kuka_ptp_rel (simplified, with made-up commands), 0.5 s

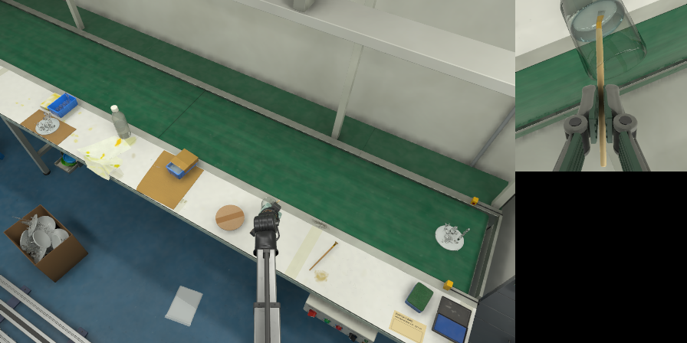R joints -32 90 167 156 -14 -43 48, 875 468 123, 71 24 -67, 2 94 35, 5. Torso joints 541. Base. Camera 162 116 1454, 50 30 -81, 53 -85 1

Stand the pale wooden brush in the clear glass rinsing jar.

PTP_REL {A1 -0.07, A2 0.07, A3 -0.5, A4 -0.5, A5 -0.07, A6 -0.08, A7 0.08}
GRIP(70.0)
